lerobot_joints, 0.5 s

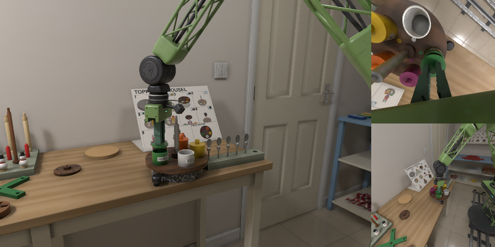R joints -18 33 108 0 38 -6, 762 235 118, 0 1 -100, -41 91 1, 13. Torso joints 611. Base. Camera 168 758 376, 66 -72 -23, -74 -67 0
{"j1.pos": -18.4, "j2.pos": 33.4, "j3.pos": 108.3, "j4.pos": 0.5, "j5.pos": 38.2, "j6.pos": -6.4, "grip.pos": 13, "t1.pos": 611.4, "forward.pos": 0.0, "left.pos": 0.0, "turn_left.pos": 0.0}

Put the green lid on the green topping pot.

{"j1.pos": -18.5, "j2.pos": 34.3, "j3.pos": 109.2, "j4.pos": 0.5, "j5.pos": 36.5, "j6.pos": -6.1, "grip.pos": 0, "t1.pos": 611.5, "forward.pos": 0.1, "left.pos": 0.2, "turn_left.pos": 0.0}
